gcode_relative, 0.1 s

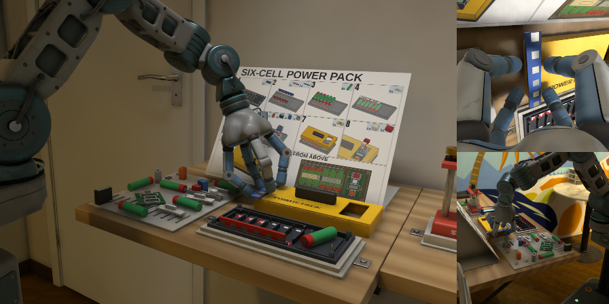R 519 -374 838, -14 -42 -90, -87 -37 31, 48, tips 0 -34 157, 33 0 157, 0 33 157, -33 0 157. Base. Camera -248 -485 1095, 94 23 -24, 24 -97 2

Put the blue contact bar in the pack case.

G91 G1 X-0.5 Y-1.8 Z-1.6 A0.0 B0.0 C0.0 S54.4
